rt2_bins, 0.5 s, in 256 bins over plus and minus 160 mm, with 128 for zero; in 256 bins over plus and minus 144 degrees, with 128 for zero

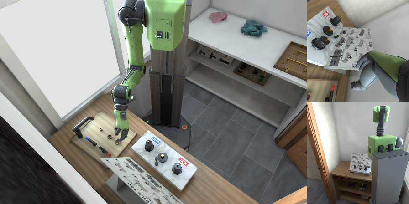R 513 -172 239, 31 -41 -86, 81 58 1, 46, tips 15 16 125, 24 77 125, 6 77 125, -10 40 66. Camera 981 133 1160, -60 -14 -79, -18 98 -3

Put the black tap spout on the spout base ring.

0 121 117 128 128 128 126 134 128 128 128 128 128 128 128 128 128 128 128 128
